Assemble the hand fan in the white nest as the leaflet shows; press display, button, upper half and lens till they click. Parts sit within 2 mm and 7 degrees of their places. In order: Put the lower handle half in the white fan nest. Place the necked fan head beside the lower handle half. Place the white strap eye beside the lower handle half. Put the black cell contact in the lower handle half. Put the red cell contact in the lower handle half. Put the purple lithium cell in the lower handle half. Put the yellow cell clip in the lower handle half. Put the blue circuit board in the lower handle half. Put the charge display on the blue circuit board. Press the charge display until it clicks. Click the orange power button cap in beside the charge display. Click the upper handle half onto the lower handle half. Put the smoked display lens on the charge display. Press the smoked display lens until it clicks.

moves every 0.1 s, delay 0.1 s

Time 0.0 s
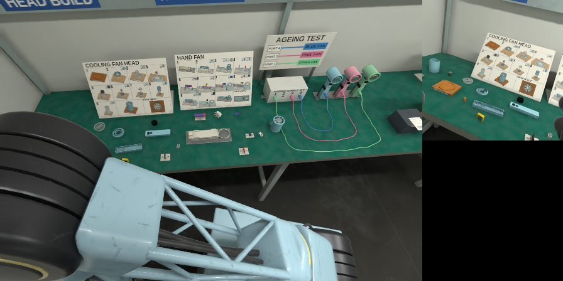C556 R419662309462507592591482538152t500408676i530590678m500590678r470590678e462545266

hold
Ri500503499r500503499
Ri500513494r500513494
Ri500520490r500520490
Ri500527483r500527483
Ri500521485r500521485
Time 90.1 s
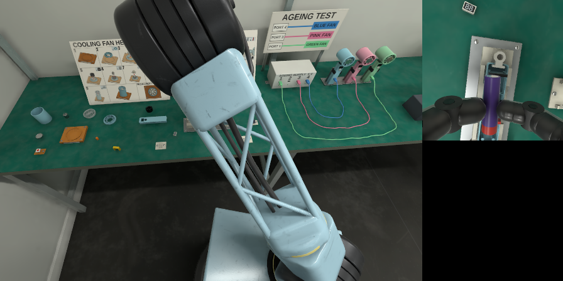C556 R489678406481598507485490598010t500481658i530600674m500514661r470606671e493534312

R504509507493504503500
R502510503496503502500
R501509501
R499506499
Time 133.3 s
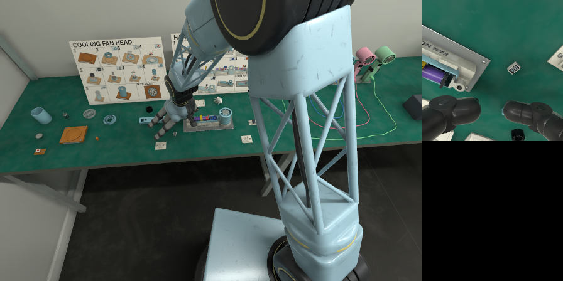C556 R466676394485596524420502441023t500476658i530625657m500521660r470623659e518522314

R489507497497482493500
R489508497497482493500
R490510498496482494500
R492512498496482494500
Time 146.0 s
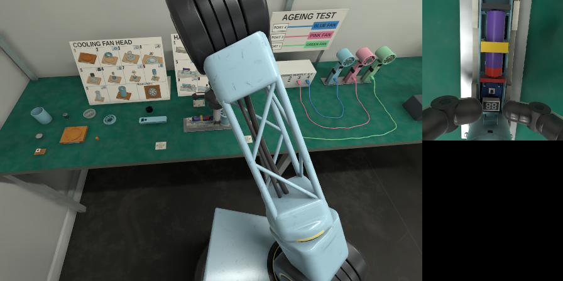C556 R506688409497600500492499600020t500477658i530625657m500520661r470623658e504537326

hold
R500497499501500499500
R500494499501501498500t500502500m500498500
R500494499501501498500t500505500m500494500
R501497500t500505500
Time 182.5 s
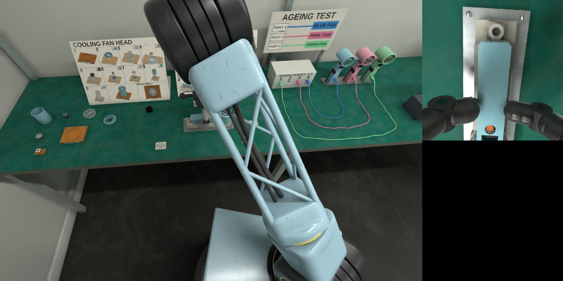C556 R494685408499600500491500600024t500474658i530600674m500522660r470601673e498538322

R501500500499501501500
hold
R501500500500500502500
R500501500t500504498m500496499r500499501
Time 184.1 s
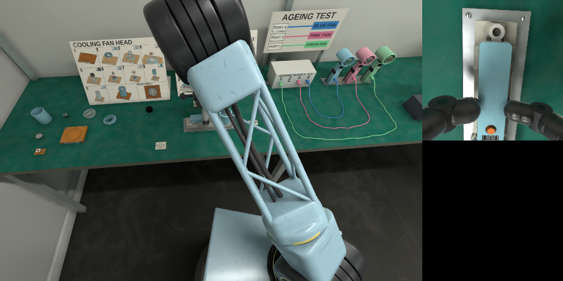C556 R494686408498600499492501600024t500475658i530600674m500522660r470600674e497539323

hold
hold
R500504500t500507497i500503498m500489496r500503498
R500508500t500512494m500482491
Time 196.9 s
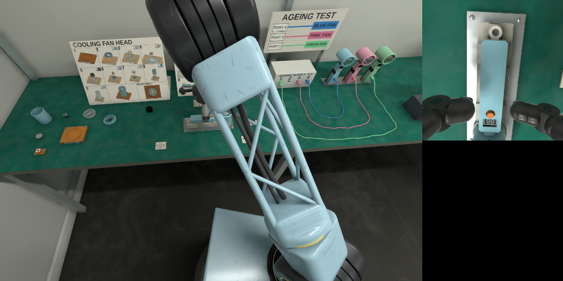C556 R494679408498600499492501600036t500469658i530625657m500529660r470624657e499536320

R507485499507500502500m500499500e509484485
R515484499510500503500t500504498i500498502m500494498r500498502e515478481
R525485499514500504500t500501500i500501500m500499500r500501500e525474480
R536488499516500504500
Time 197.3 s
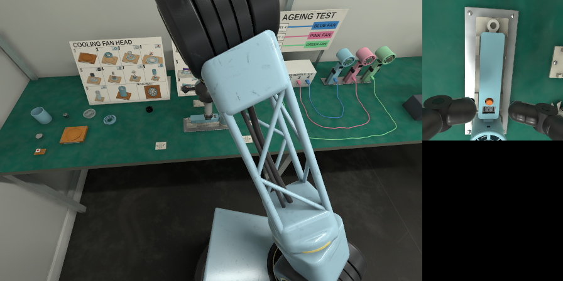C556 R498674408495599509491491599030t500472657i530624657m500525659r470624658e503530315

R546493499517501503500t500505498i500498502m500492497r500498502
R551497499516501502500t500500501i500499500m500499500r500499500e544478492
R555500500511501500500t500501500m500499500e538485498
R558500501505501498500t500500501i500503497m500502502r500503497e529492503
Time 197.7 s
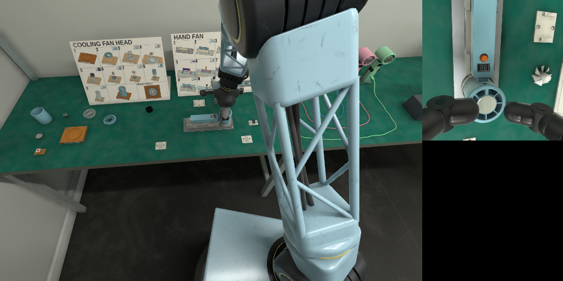C556 R516671408492595531493469595026t500473657i530622660m500522659r470622660e518520310

R558501501501501497500m500501501
R558502502499501496500i500505496r500505496
R555510502493501496500i500505496r500505496
R549519503486501496500i500502498r500502498
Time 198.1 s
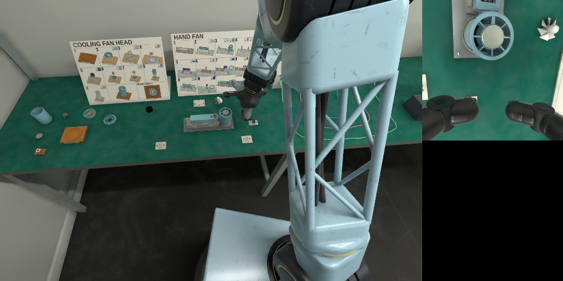C556 R539671409496595532493468594027t500473658i530624658m500524660r470623658e529517312

R536528503483501497500
R524531503483501498500i500501499r500501499e484533542
R511529502485500499500
R505525502488500499500r500503497
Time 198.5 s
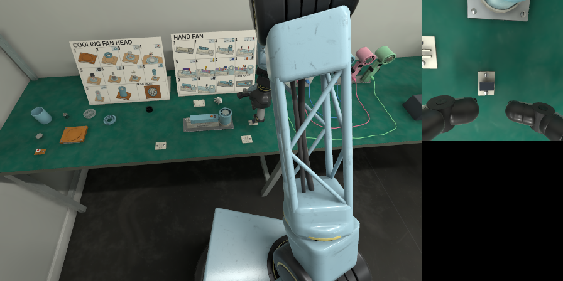C556 R553682409499599510493490599027t500474658i530623659m500524660r470623659e527527326

R502518500493500499500
R501512500496500499500
R499507500
R500504501
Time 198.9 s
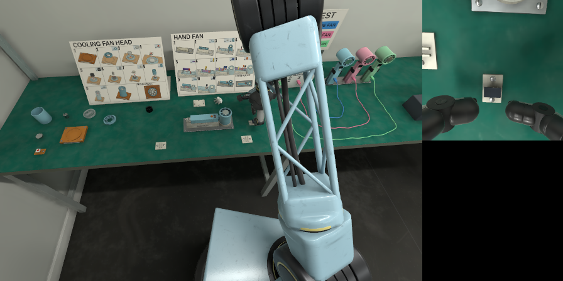C556 R553690409500600500493500600027t500474658i530623658m500524660r470622659e524536335

hold
Rr500504496
hold
hold
R500503500
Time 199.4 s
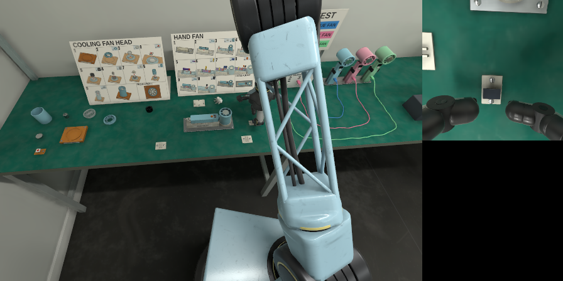C556 R553690409500600500493500600027t500474658i530623658m500524660r470622659e524536336

R500506500
R500510500500499500500
R500513500
R500512499
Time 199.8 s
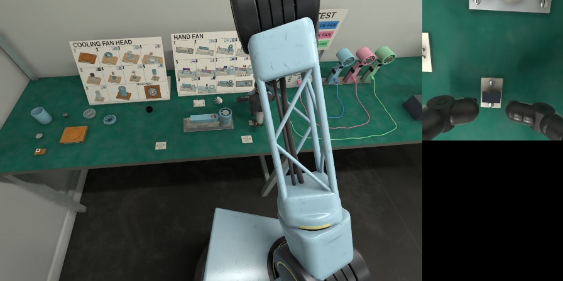C556 R553693409500600500492500600027t500474658i530623658m500524660r470622659e524537337

R500510500
R500506500
R500504500
R500502500
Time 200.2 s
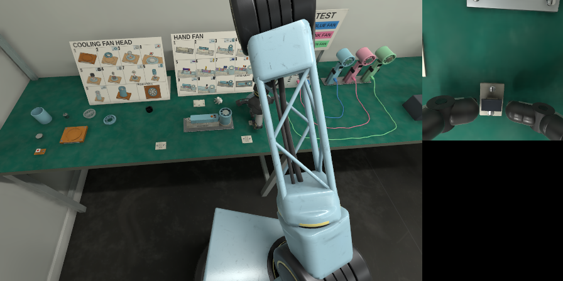C556 R553697409500600500492500600027t500474658i530623658m500524660r470622659e524539339

hold
Rt500502500i500501499m500499500r500502498
Rt500505500m500495500
hold
Rt500504500i500502498m500495500
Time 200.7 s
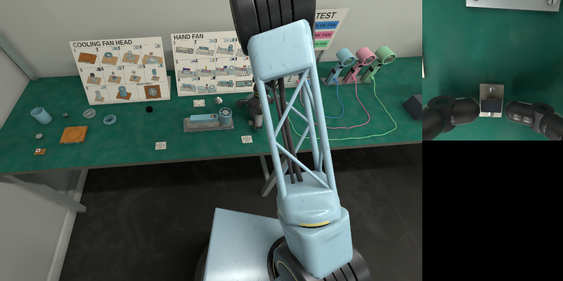C556 R553697409500600500492500600024t500475658i530623659m500522660r470621660e524539340

Rt500503500m500495500
Rt500503500m500495500
Rt500499500m500499500
Rt500500499i500500499m500498499r500501499
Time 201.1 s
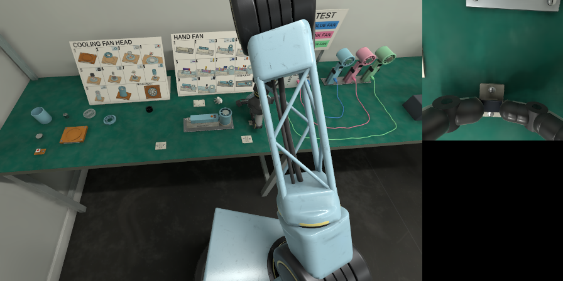C556 R553697409500600500492500600015t500479658i530622659m500517660r470621660e524539340

Ri500498502r500499501
Rt500502499i500497502m500497499r500498502
Ri500499501r500498501
Ri500499500r500498501
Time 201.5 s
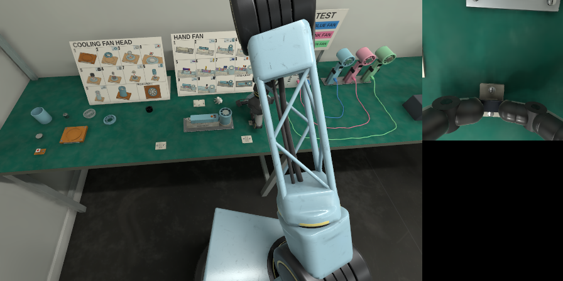C556 R553697409500600500492500600014t500479657i530618663m500516660r470619662e524539340

Ri500501499r500498501
Rr500494504
R500499500i500496503
R500497500
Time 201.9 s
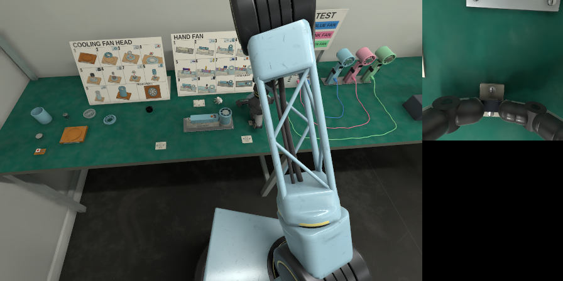C556 R553697409500600500492500600014t500479658i530617664m500516660r470615664e524539340

R500493500
R500487499501500500500
R500482499504500500500
R499477499508500501500
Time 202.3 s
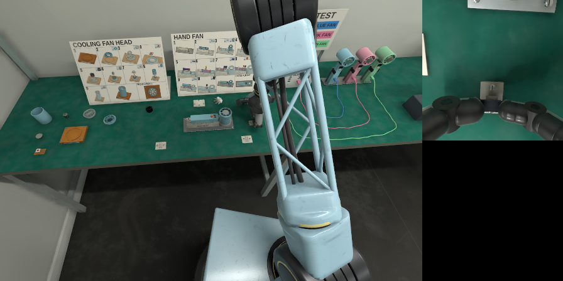C556 R553694409500600501492499600014t500479658i530613667m500516660r470611667e524538338

R495473498512500501500e508472470
R488467498516500501500e509467461
R475466497516500501500
R461470498513500502500
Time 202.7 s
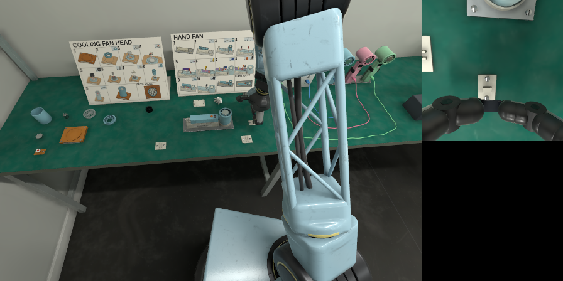C556 R551684409499599516492484598014t500479658i530612667m500516660r470611667e528527326

R450480499508500503500
R443490499504499503500
R441498499498499502500
R442501500492499501500e467511500
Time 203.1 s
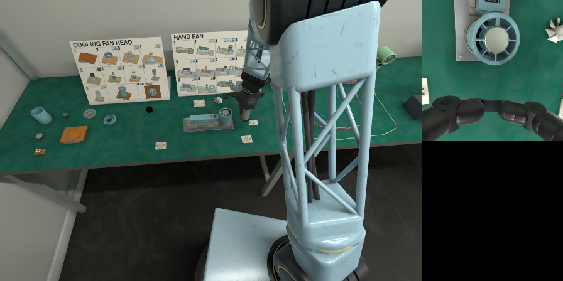C556 R533675409496596529493471595013t500479658i530612667m500516660r470611667e525520314

R447505502487500499500
R457508502485500498500
R468512502485500497500
R479514501487500497500
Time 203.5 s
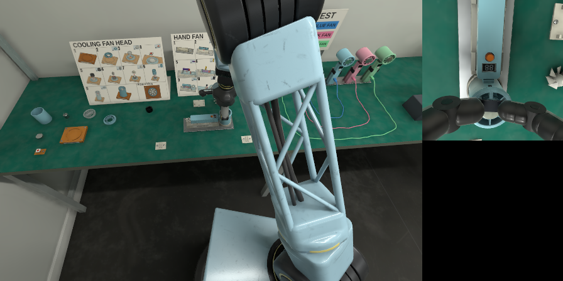C556 R511676409496599515492485599013t500479658i530612667m500516660r470611667e510527316

R489515501491500498500
R496514500495500499500
R500511500
R500507500
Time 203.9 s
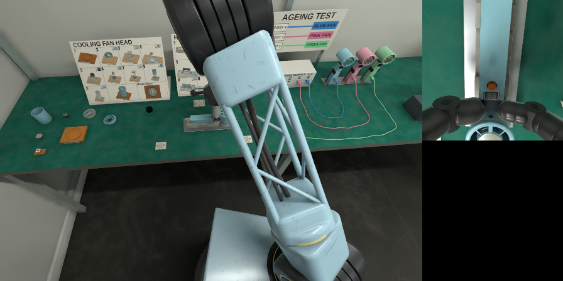C556 R506682409500600501492499600013t500479658i530612667m500516660r470611667e503535322

R500503500500500500500
hold
hold
R500500500
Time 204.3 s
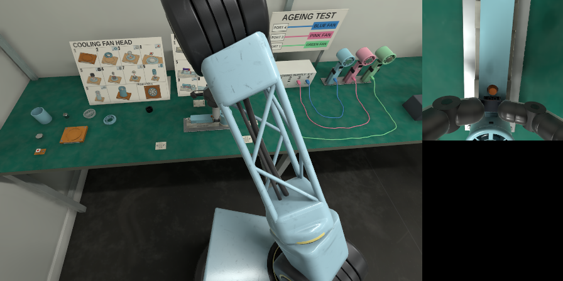C556 R506684409500600501492499600013t500479658i530612667m500516660r470611667e503536324

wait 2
R500500501
R500501501501499500500
R500502501
R501503500
R501503500
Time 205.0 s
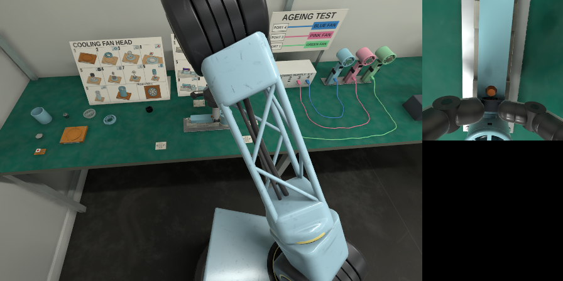C556 R505685409500600501491499600013t500479658i530612667m500516660r470611667e503536324

R500503500
R500502500
R500502500
hold
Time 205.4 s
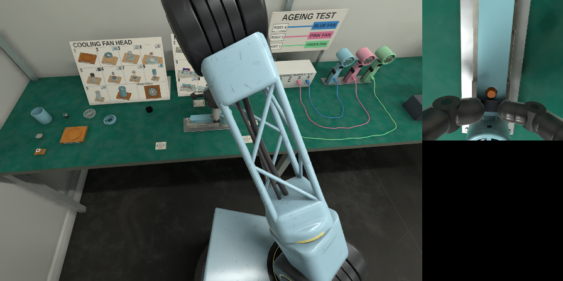C556 R506686409500600501491499600013t500479658i530612667m500516660r470611667e503537324

hold
hold
Rt500501500m500499499
Rt500500499m500499500
Rt500499500m500501500
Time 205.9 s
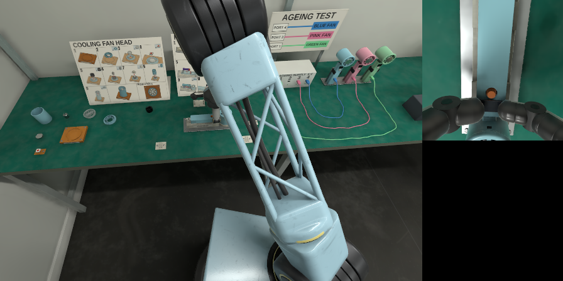C556 R506686409500600501491499600013t500479658i530612667m500516660r470611667e503537325

hold
Rt500498500m500502500
Rt500497500m500502500
Rt500495500m500504500
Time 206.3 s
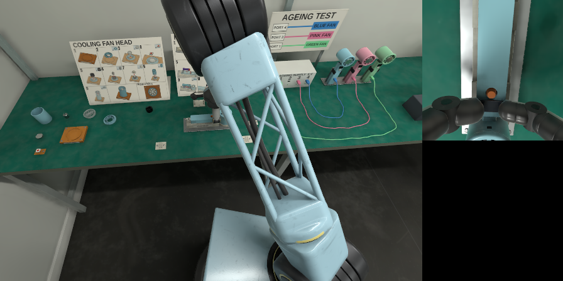C556 R506686409500600501491499600015t500478657i530612667m500517660r470611667e503537325

Rt500497500i500504497m500504500r500504497
Rt500500501i500508494r500509494
Ri500509493m500502500r500510492
Rt500501500i500507494r500508494
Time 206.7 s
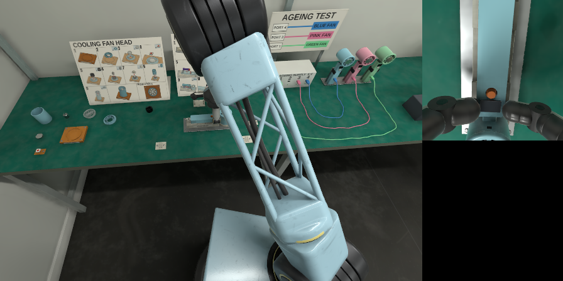C556 R506686409500600501491499600023t500475657i530616664m500521660r470616664e503537325

hold
Rr500503497
Ri500502498r500504496
Rr500504496
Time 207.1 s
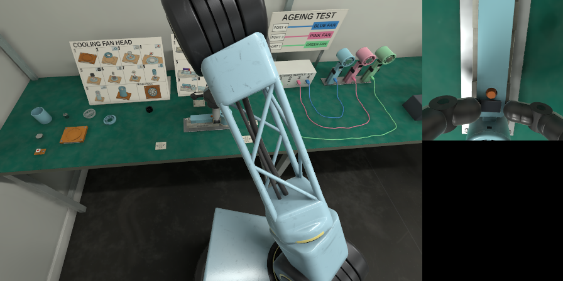C556 R506686409500600501491499600023t500476658i530623659m500522660r470621660e503537325

Rr500503497
R501497499i500501499
R501494499500500501500t500502500m500499500r500504496
R501493499t500505500m500495500
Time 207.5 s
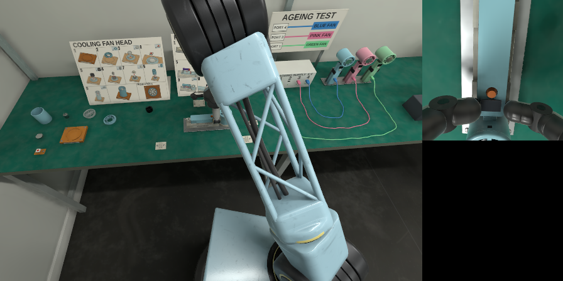C556 R506686409500600501491499600023t500476658i530624657m500522660r470619662e503536324

R501495500
R500498500t500504500m500495500
Rt500503500m500495500
Rt500503500m500495500
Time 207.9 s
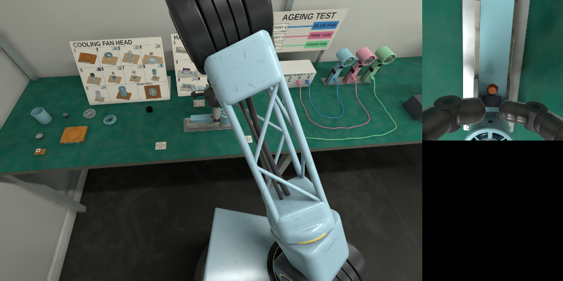C556 R506684409499600501491498600012t500481658i530625657m500516660r470619662e504535324

Rt500503500m500495500
R500501500t500504500m500495500
R500502500t500504500m500495500
R500502500t500504500m500496500
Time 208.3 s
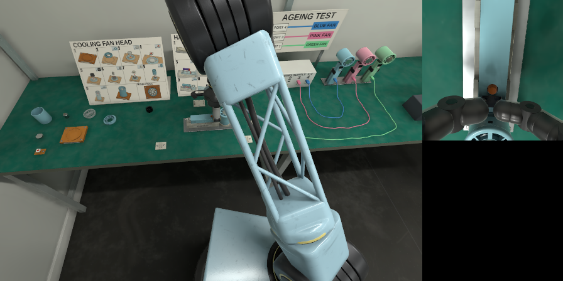C556 R506684409499600501491498600003t500484658i530625657m500510660r470619662e504535324

R500503500t500504500m500497500
R500504500t500505500
R500506500t500500499
R501507500t500502498i500498502m500495497r500504496
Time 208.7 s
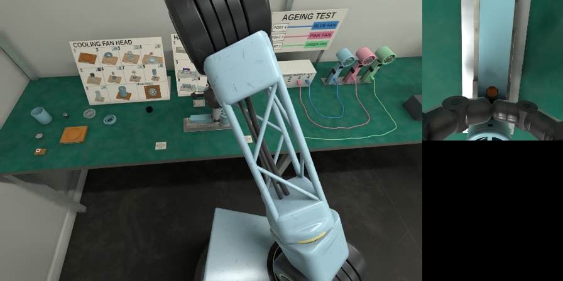C556 R506685409499600501491498600000t500488658i530625657m500508660r470619662e504536324

R501508500t500504498i500494505m500492496r500501499
R500509499t500506497i500493506m500490495r500497503
R500509499i500492506r500494504
Ri500492506r500494504
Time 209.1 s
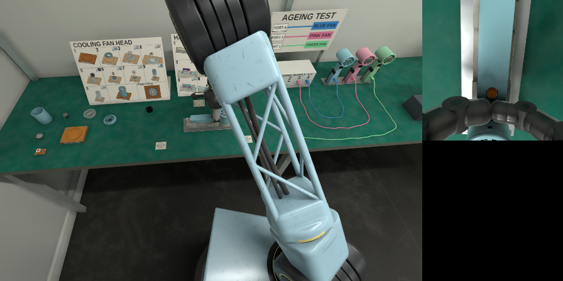C556 R506686409499600502491498600000t500488656i530619662m500506658r470616664e504536325

Ri500492506r500493505
Ri500492505r500492505
Ri500492505r500492505
Ri500492505r500495503
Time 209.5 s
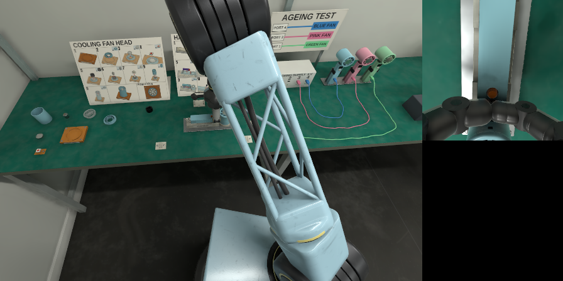C556 R506686409499600502491498600000t500488656i530609669m500506658r470606671e504536325

Ri500492505r500495502
Ri500492504
R500505500i500494503r500496502
R500500500i500495502r500495502
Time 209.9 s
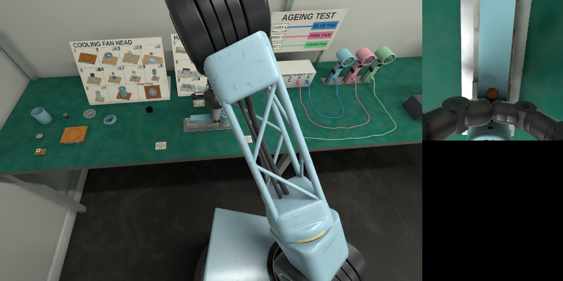C556 R506686409499600502491498600000t500488656i530599674m500506658r470600674e504536325

R501493500t500502500i500501500m500494498r500498501
R501484500501500501500t500493501i500512493m500506500r500511494e501492490
R501474499504500502500t500484502i500517490m500520501r500520488e505483482
R500468498508500503500t500481501i500516490m500524501r500520487e512475474
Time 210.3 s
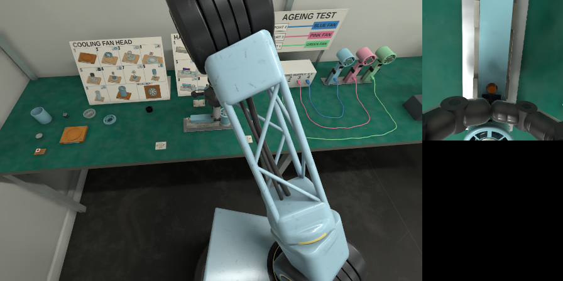C557 R506682409498600502491497600001t500485657i530604672m500509658r470604672e504535323

R501463496512500504500i500515489r500515488
R502458494515500504500i500512490r500510492
R503461490515501504500m500503500
R504471486512500504500
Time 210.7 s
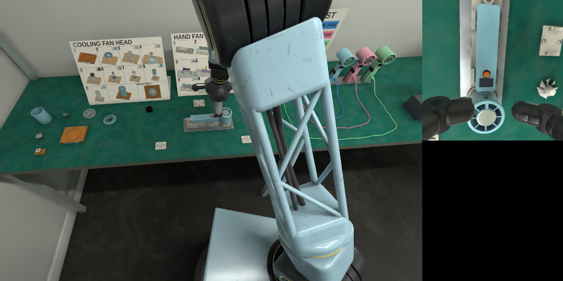C556 R506665407493597522492477597039t500468657i530623658m500531660r470625657e514520306

R505484486509500503500
R505493487506500502500
R503499489504500501500
R502501494
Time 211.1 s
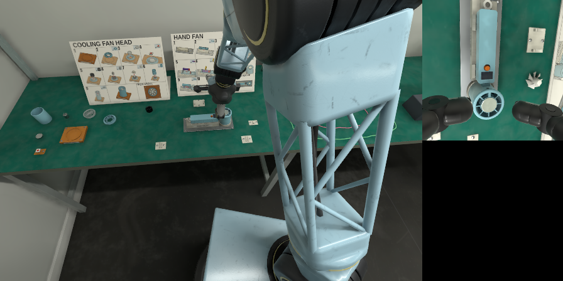C556 R508660403489594531493468594040t500467658i530624657m500531660r470625657e521514299

hold
hold
hold
hold
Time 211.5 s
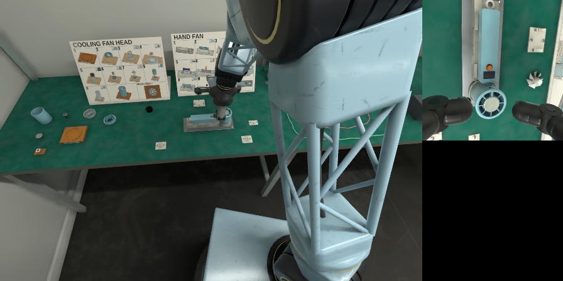C556 R508661401489594532493467594040t500467658i530624657m500531660r470625657e522513298

hold
hold
hold
hold
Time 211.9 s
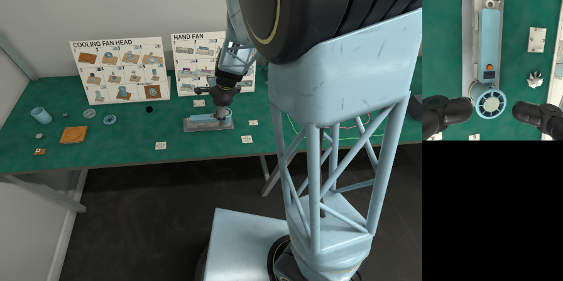C556 R508661402489594532493467594040t500467658i530624657m500531660r470625657e522513298

hold
hold
hold
hold
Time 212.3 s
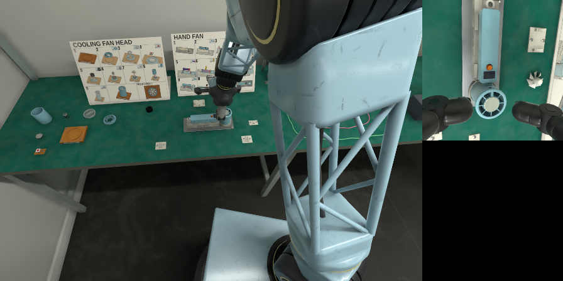C556 R508661402489594532493467594040t500467658i530624657m500531660r470625657e522513298

done
